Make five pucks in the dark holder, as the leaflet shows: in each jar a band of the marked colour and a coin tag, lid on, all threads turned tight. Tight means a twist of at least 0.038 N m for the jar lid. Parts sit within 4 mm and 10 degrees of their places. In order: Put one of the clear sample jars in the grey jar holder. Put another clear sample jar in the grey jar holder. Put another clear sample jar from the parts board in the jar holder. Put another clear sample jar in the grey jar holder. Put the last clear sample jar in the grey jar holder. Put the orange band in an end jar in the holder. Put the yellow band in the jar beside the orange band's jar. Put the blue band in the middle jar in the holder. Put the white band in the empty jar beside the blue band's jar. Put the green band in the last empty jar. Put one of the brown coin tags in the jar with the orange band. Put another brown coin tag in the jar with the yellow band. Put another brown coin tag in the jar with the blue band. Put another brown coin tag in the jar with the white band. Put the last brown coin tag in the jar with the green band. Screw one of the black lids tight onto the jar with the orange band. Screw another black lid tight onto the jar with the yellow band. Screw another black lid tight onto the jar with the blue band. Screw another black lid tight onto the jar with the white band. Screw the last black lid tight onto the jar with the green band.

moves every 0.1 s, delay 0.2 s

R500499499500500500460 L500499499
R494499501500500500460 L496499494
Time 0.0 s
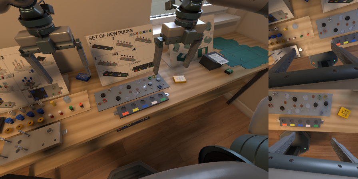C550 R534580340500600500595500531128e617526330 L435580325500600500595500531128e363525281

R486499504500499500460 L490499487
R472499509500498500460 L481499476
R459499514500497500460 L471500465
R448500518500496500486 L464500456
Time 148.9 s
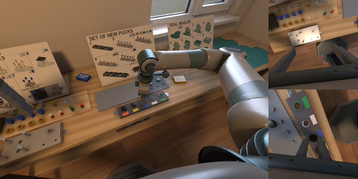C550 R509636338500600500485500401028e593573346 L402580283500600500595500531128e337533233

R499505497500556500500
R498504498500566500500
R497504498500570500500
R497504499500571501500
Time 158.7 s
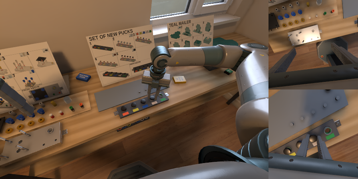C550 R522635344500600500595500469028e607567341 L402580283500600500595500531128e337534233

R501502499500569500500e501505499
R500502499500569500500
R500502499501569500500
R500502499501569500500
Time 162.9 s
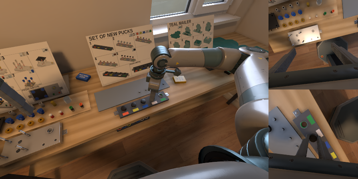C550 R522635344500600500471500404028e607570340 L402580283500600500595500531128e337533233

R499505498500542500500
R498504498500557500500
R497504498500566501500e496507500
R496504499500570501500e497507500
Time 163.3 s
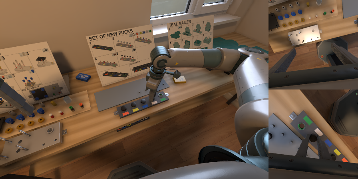C550 R522636344500600500449500414028e606571341 L402580283500600500595500531128e337533233

R496504500500571501500e497507500
R497504501500571501500
R497504502500571501500
R498504502501569501500
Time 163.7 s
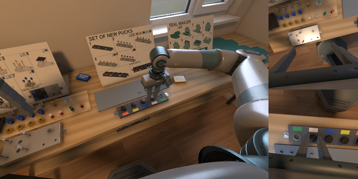C550 R521636344501600500403501476028e605573341 L402580283500600500595500531128e337534233

R498504502501554501500
R499504502501536501500
R499504502501519501500
hold
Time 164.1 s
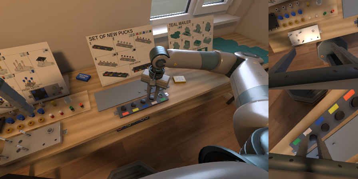C550 R521636344501600500413501550028e605575341 L402580283500600500595500531128e337534233

R499504502501504501500
hold
hold
hold
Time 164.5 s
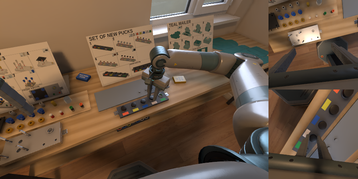C550 R521636344501600500423501563028e605576340 L402580283500600500595500531128e337534233

R500501500
R502499499501500501510
R502499499501500501508
hold
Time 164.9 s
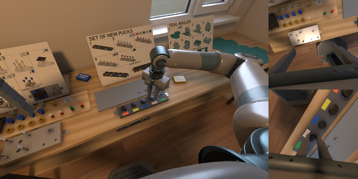C550 R521636344500600500423500564029e606576340 L402580283500600500595500531128e337534233

hold
R501497498
R501492500500497500500
R502485502500492500500
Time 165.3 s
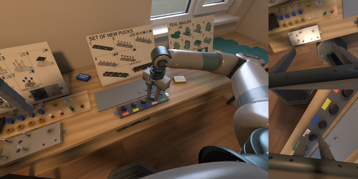C550 R522636344500600500423500564036e607576339 L402580283500600500595500531128e337533233

R504482509500476500500e502485502
R506483515500460500500
R509489522500448500500
R510494525500443500503
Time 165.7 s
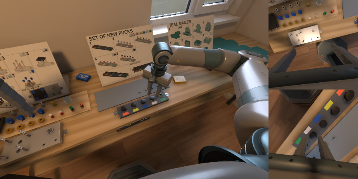C550 R522632345500600500417500556036e607573340 L402580283500600500595500531128e337533233

R511497527500441500500
R511498528501440500500
R511499528501440500500
R511499528501440500500e504494499
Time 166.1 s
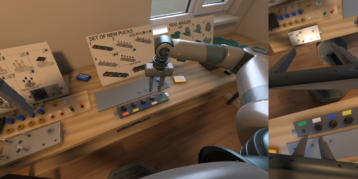C550 R525629353500600499400500495039e609570339 L402580283500600500595500531128e337534233

R511499528501440500500e502492500
R511499528501440500500
R511499528501439500500
R511500528500439500500
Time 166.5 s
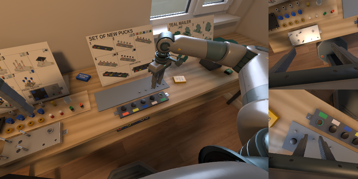C550 R529629364500600500433500426039e610568339 L402580283500600500595500531128e337534233

R511500528500439500500
R511500528500439500500
R511501528501439500500
R510505526501442500500
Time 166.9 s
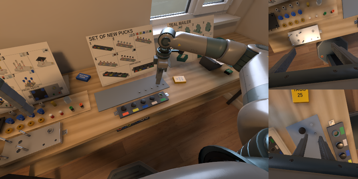C550 R533629374500600499498499400039e610567339 L402580283500600500595500531128e337534233

R508509522501448500500
R506512515501461500500e497501502
R504513509500476500500
R503510504500488500500
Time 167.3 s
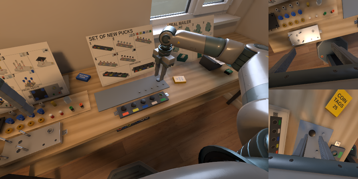C550 R535631382500600500555500416039e609567339 L402580283500600500595500531128e337534233

hold
hold
hold
hold
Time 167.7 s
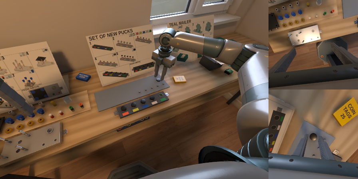C550 R536635384500600500572500430039e609567340 L402580283500600500595500531128e337533233

R500504499
R500508499
R500510499
R501509499
R501506499
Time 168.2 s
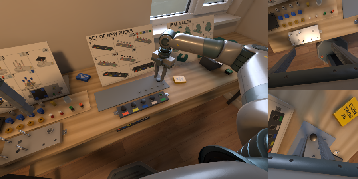C550 R536636384500600500572500430039e609567340 L402580283500600500595500531128e337533233

hold
hold
hold
R500499499501500500478
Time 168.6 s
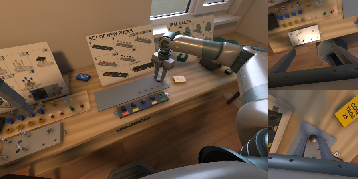C550 R536639384500600500572500430039e609568339 L402580283500600500595500531128e337533233

hold
hold
hold
hold
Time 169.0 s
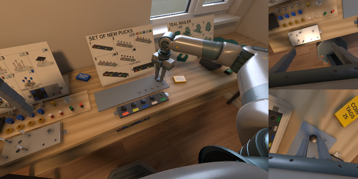C550 R536639384500600500572500430028e609568339 L402580283500600500595500531128e337533233

hold
R500491499
R500483497500496500500
R500475490500482500500
R500474480499466500500
R499479469499452500500
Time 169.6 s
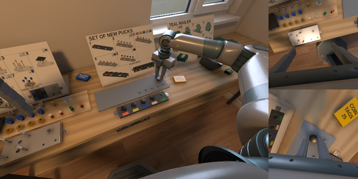C550 R536636384500600501572500431028e609568339 L402580283500600500595500531128e337533233

R498486460499444500500
R498493455500441500500
R498496453500440500500e511497492
R498498452499440500500e510495493
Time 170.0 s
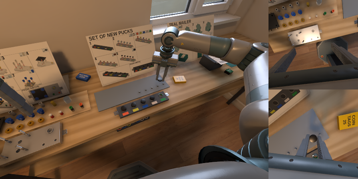C550 R536629374500600501598500481028e613564337 L402580283500600500595500531128e337533233

R498500453499441500500
R498503458499446500500
R498505465499453500500
R499509475499466500500
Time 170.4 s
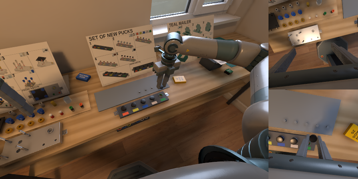C550 R535629358500600501587500549028e617563335 L402580283500600500595500531128e337533233

R499511484499479500500
R500509492500490500500
hold
hold
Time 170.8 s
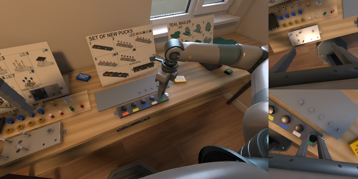C550 R535632350500600500562500578028e619565333 L402580283500600500595500531128e337533233

hold
R500501499
R500502499
R500504499
R500505500
